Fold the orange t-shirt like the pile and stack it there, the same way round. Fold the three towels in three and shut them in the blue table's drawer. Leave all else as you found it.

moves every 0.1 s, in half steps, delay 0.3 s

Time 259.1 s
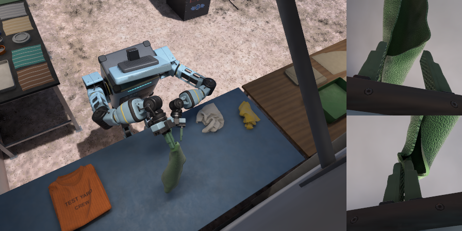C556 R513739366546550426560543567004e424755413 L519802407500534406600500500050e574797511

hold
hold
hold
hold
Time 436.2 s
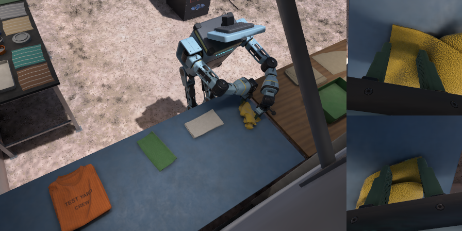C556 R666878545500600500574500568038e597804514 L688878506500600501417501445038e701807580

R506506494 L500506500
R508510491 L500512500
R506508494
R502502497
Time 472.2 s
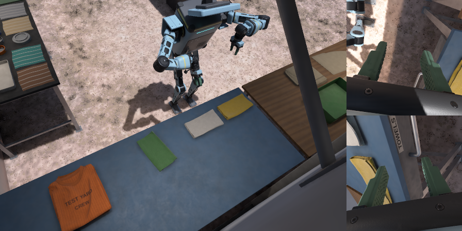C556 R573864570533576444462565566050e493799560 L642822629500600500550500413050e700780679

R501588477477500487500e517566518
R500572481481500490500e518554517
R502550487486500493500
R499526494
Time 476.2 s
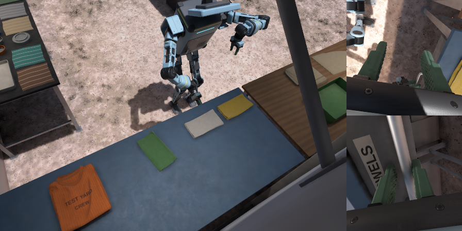C556 R584905545546542422479591536017e508827568 L642822629500600500550500413050e700780679

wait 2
R501496498
R500500500
R495502508
R489502517
R485502526
R484502528
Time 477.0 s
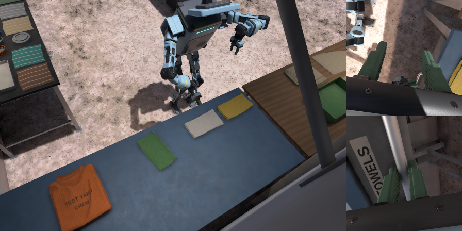C556 R584905545546542422479591536014e508828568 L642822629500600500550500413050e700780679

R485502526
R487502523e499504502
R488502518
R491502513
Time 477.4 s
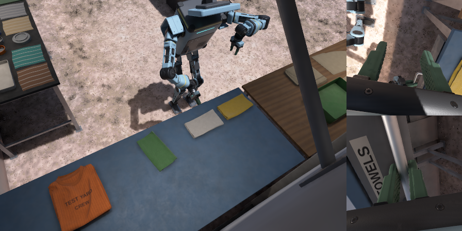C556 R582905549546541421480591536014e506829569 L642822629500600500550500413050e700780679

R495502508
hold
hold
hold
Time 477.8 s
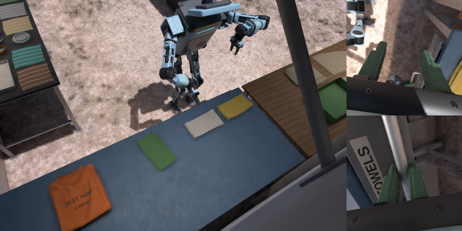C556 R580905553546541421480591536014e505829569 L642822629500600500550500413050e700780679

R493502510
R488502518e486512510
R483502530e476520515
R480504535e477518516
R477504538499500502500e485514512
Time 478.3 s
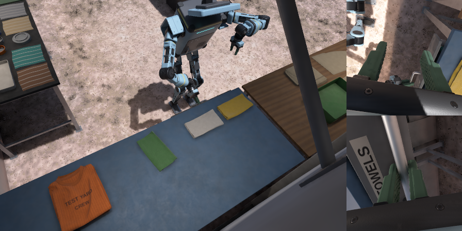C556 R579905554546541421480591536014e505830569 L642822629500600500550500413050e700780679

R477504538
R477504538
R477504538
R477504538
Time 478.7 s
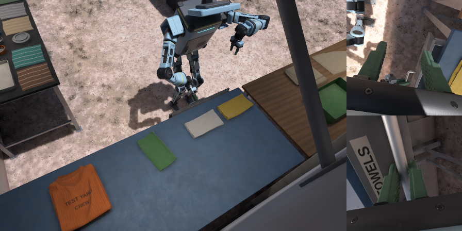C556 R576905560546541421480591536014e500833572 L642822629500600500550500413050e700780679

R477504538
R479504539
R478504541
R478504541e480518520
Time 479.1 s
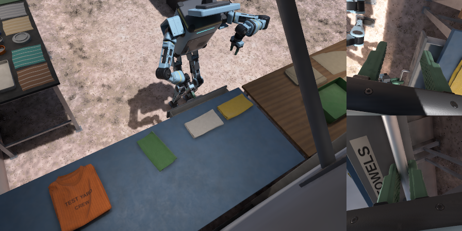C556 R571905568546541421480591535014e498835574 L642822629500600500550500413050e700780679

R477504538e478518522
R479506539e486514517
R479506539
R478506541e482516520
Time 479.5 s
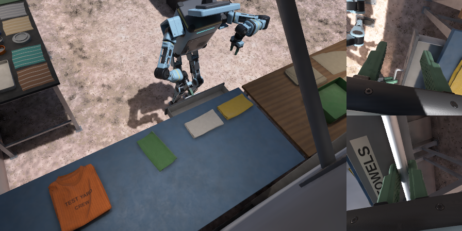C556 R566905575546540421480591535014e494838577 L642822629500600500550500413050e700780679

R479506539e474520526
R482506531
R486506524
hold
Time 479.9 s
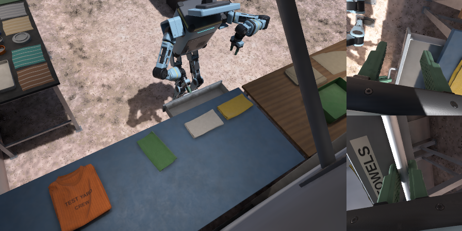C556 R562905583546540421480592535014e491841581 L642822629500600500550500413050e700780679

hold
hold
R495506511
R490506519e486508515
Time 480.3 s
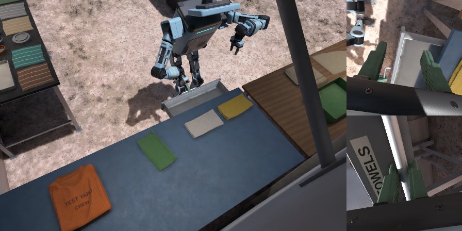C556 R559905587546540421480592535014e488843584 L642822629500600500550500413050e700780679

R482506531e476514525
R479506539e479514525
R478506541
R478506541e482512524
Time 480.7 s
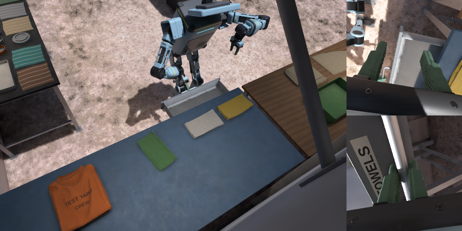C556 R558905590546540421480592535014e487844585 L642822629500600500550500413050e700780679

R478506541e475512531
R479508539
R482508531
R486508524
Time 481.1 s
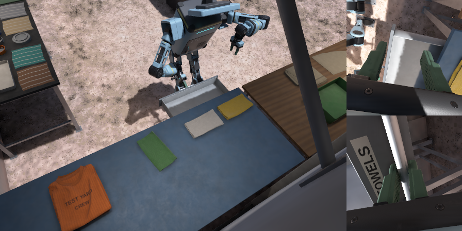C556 R553905597546540421481592535014e483846590 L642822629500600500550500413050e700780679

R493508514
hold
hold
R498508503501498503536
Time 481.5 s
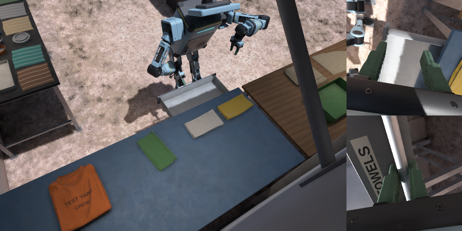C556 R550905603546540420481592535014e480848594 L642822629500600500550500413050e700780679

hold
hold
hold
hold
hold
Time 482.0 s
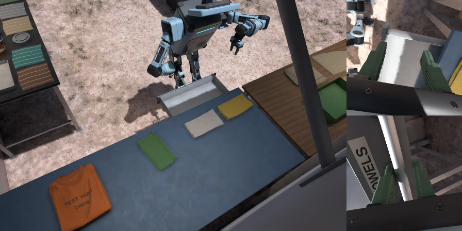C556 R550906604546540421480591535032e479849595 L642822629500600500550500413050e700780679

hold
hold
R481494507e477494509 L501502498
R461488512e454484515 L499504497500498500500
R435482512502500501500 L499506494500496500500
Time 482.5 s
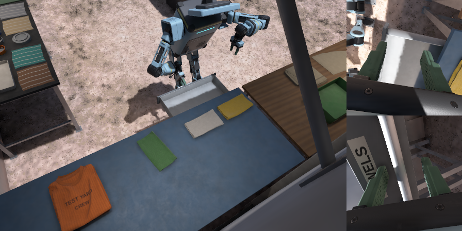C556 R550906603546541421479591535050e480848595 L642822629500600500550500413050e700780679

R417476503504500501500 L498506492500496500500
R411478487509500504500 L499508490
R412482471510500507500 L499508490500498500500
R413484462512500508500e436408484 L500508493
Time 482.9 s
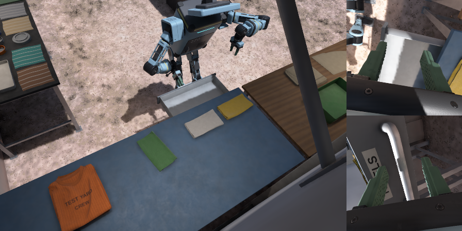C556 R539902605546542421479591536050e472845597 L642822629500600500551500414050e700780678

R413484457513500506500e438398488 L500508493
R417482452513500506500e441392499 L499510490
R420478450513500509500 L498510489
R429468448515500510500 L499512487
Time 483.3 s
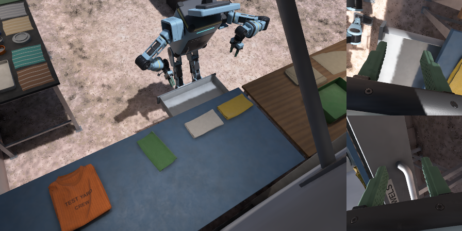C556 R520898598544550425475586543050e456827594 L642824627500600500552500415050e700781677

R440456449519500510500 L498514484
R459444449523500513500 L498516484
R481436449523500513500 L498516484
R498440456521500512500e480418556 L498516484
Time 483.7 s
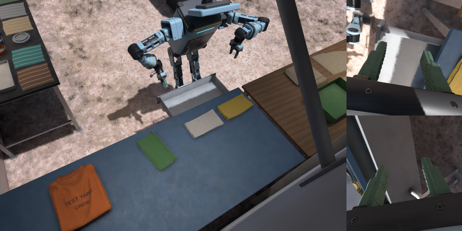C556 R504893587540561431469579553050e444803596 L642827624500600500552500415050e699782675

R513450463519500510500 L499514483
R521460464518500509500 L498514484
R531472463518500509500 L499514487
R540482461518502509500 L499512487
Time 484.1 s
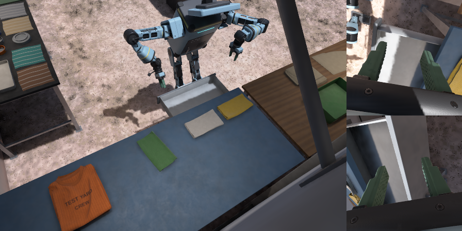C556 R501880577533575442462567564050e436779608 L641830621500600500552500415050e698784672

R544486462518502509500 L500512486
R547486457519500510500 L498512484
R553488456519500510500 L497512486
R560484453521502512500 L498514484
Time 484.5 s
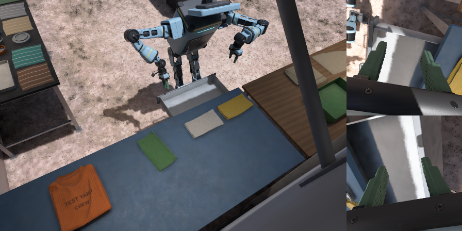C556 R509874569527584453458555572050e437775607 L641833617500600500552500415050e698785670

R564478454523502513500 L499516483
R571468461526500512500 L499516483
R576458471524500511500 L499516483
R579452485521500512500 L498514484
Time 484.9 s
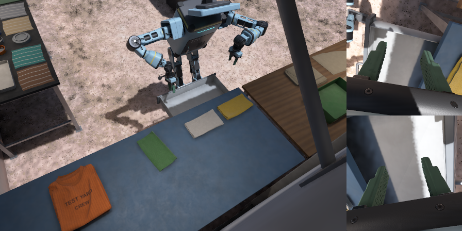C556 R520871559519592465454540579050e441785597 L641836614500600500552500415050e697787668

R579450497519500510500e578554432 L497514486
R578450506518500509500 L499512487
R579448511515500510500 L499512487
R565456514513500509500 L499508490
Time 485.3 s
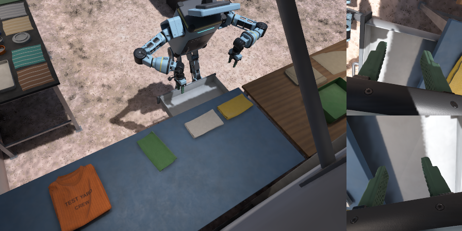C556 R537861554511598482451521584050e454802583 L641839611500600500552500415050e695789665

R547466512510500507500 L499506494
R528480509 L499502497
R511492505502500501500
L500500500
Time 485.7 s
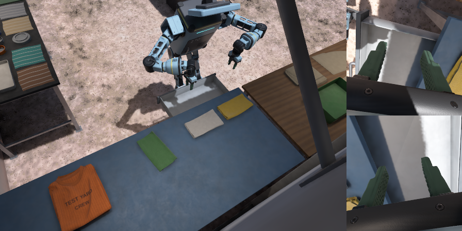C556 R553850556504600493449508586050e476810569 L640842608500600500552500415050e694790664

hold
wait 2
R520502494501500498504 L505500484500500500503
R544502488 L511502464
R569502479502498501500 L521506442498498499500
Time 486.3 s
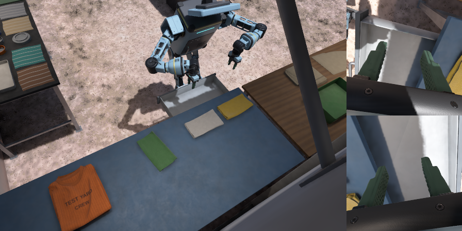C556 R554849557503600494449507586050e477810568 L640842608500600500552500415050e694790663

R588504472 L527508429e481496471
R596506470500496500500 L529514423497498498500e477498466
R595506469 L529518423497498498500e475504465
R593510468500498500500 L527526427497498498500e473510465
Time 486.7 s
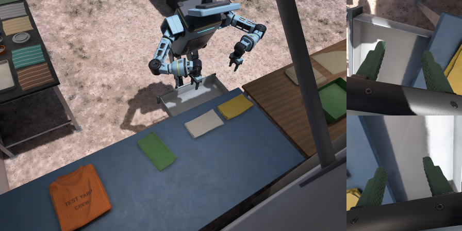C556 R563849554503600495449506586054e486812565 L643842601500600500553500415053e692791660

R594512463500498500500 L528528428497498498500
R591514460500496500500 L530534429497498498500
R590520458500496500500 L530540429497498498500
R586524456500496500500 L528544432498498499500
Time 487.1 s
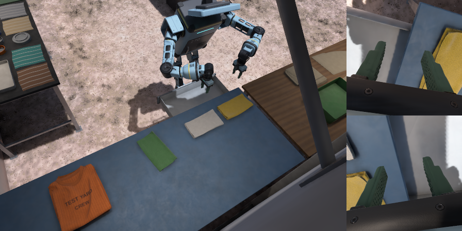C556 R584851548503600496447505585054e508814562 L649846585501600499554498416053e687791653

R581532453500498500500 L527548437
R566544457502500501500 L524552449502498501500
R556552462503500502500 L520554458
R544552469503500502500 L514552468502500501500
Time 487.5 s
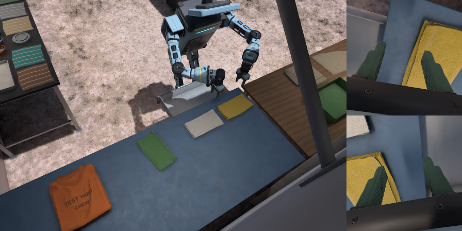C556 R604855539502600497445504583054e529812563 L656854569502600498555497417053e679795644

R533546476502500501500 L511544476503500502500
R518530483 L506528487
L502510494
R499502497 L501502498
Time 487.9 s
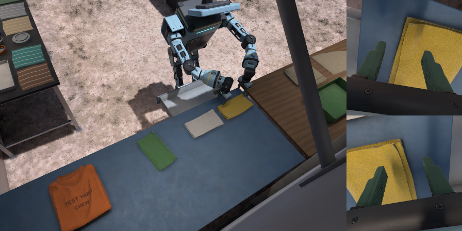C556 R617865532500600500444500583054e549810569 L660866560501600499556499417053e668801637

hold
hold
hold
R503526495493498496500 L502524497493502496500
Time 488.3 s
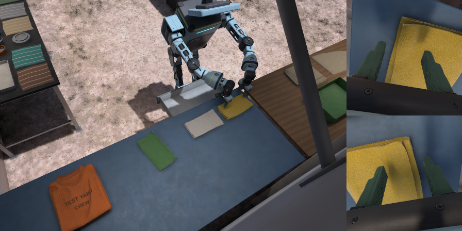C556 R619869530500600500444500583054e555809572 L661869558500600500556500417053e664803634

R507546490487498491500 L503546495487502491500e517516514
R503536492 L501538498490502493500e516512513
R501510496497500498500
R501498498498500499500
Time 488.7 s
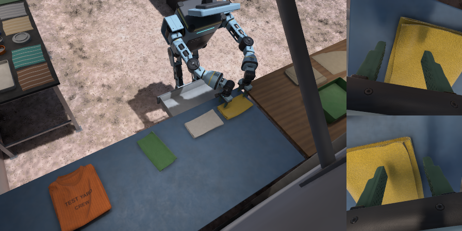C556 R619871529501600498444503583054e554810572 L662871558502600498555498417053e665803635

hold
R500504500 L498504499
R500520500 L500520500
R500534500 L500534500
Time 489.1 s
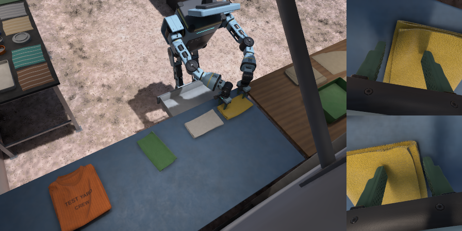C556 R620876528504600494444508582054e552813572 L662876558505600494555492417053e667805636

R499528502 L500526500
L500508500
hold
R500506500
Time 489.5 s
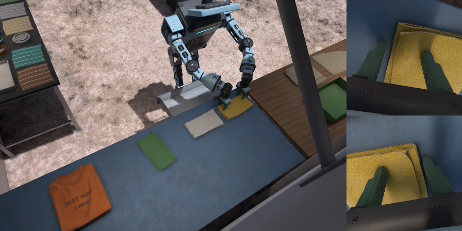C556 R620880528504600494444508582054e553815573 L662880558504600494555493417053e665807636

hold
hold
R501504498500500500497 L502502497500500500497
R502504497 L503502495498500499500
R502506497500500500497 L503502495
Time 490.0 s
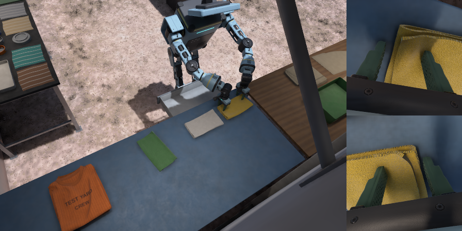C556 R620880528505600493444508582054e553815573 L662880558505600494555492417053e665808636

R502504497498500499500 L503502495498500499497
R502506497498500499497 L504502493
R502506494 L503502495498500499497
R501504496500500500497 L503502495497500498500
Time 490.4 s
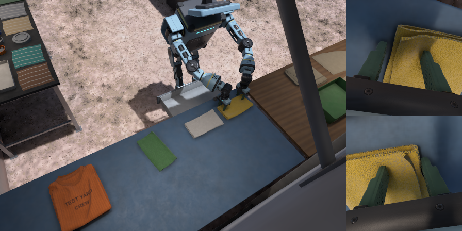C556 R620880528505600492444510582048e553815573 L662880557505600493554491417047e665808636

R502504497498500499500 L503502495497500498497
R502506497498500499497 L503502495
R502504494498500499500 L503502495498500499497
R502504494498500499497 L504502493
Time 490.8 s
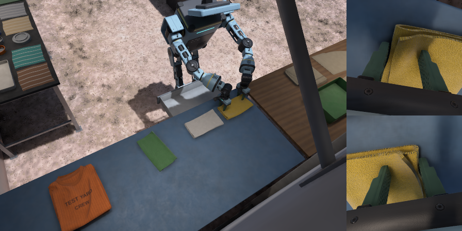C556 R621880527506599490444512582042e553815573 L663881556507599490554488417041e665808636

R502506494 L504502493498500499497
R502506494500500500497
R503504495498500499500 L503502495498500499497
R503504495498500499497 L504502493
